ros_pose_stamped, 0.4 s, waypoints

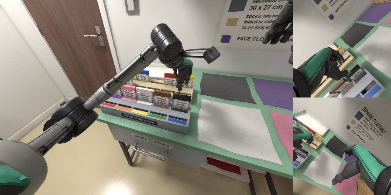R 511 -145 1130, 0 0 -100, 100 0 0, 96, tips 15 -12 123, 21 106 124, 4 106 125, -13 107 122, -28 104 102. L 571 43 959, 6 -4 -100, -96 26 -6, 31, tips 15 -24 124, 21 -70 125, 4 -70 125, -12 -70 121, -28 -73 110. Base. Head 20 30. Camera 175 31 1231, 69 30 -66, 33 -94 -7
right_pose: {position: {x: 0.5107, y: -0.1453, z: 1.1297}, orientation: {x: 0.707, y: 0.707, z: 0.000, w: 0.000}}
right_gripper: {position: 0.0960}
right_thumb: {thumb_x: 0.0149, thumb_y: -0.0120, thumb_z: 0.1231}
right_index: {index_x: 0.0211, index_y: 0.1056, index_z: 0.1242}
right_middle: {middle_x: 0.0039, middle_y: 0.1063, middle_z: 0.1253}
right_ring: {ring_x: -0.0126, ring_y: 0.1067, ring_z: 0.1216}
right_little: {little_x: -0.0282, little_y: 0.1043, little_z: 0.1022}
left_pose: {position: {x: 0.5707, y: 0.0428, z: 0.9594}, orientation: {x: -0.605, y: 0.795, z: -0.032, w: 0.011}}
left_gripper: {position: 0.0312}
left_thumb: {thumb_x: 0.0151, thumb_y: -0.0238, thumb_z: 0.1244}
left_index: {index_x: 0.0208, index_y: -0.0702, index_z: 0.1249}
left_middle: {middle_x: 0.0043, middle_y: -0.0697, middle_z: 0.1252}
left_ring: {ring_x: -0.0123, ring_y: -0.0704, ring_z: 0.1211}
left_little: {little_x: -0.0276, little_y: -0.0727, little_z: 0.1096}
base: {forward: 0.0000, left: 0.0000, turn_left: 0.000}
head: {pan: 0.349, tilt: 0.523}

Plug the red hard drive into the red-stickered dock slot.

right_pose: {position: {x: 0.5111, y: -0.1450, z: 1.1294}, orientation: {x: 0.707, y: 0.707, z: 0.000, w: 0.000}}
left_pose: {position: {x: 0.7118, y: 0.1030, z: 0.9580}, orientation: {x: -0.632, y: 0.774, z: -0.029, w: 0.025}}
left_thumb: {thumb_x: 0.0148, thumb_y: -0.0231, thumb_z: 0.1244}
left_index: {index_x: 0.0208, index_y: -0.0703, index_z: 0.1249}
left_middle: {middle_x: 0.0043, middle_y: -0.0693, middle_z: 0.1252}
left_little: {little_x: -0.0276, little_y: -0.0720, little_z: 0.1095}
base: {forward: -0.0001, left: -0.0001, turn_left: 0.000}
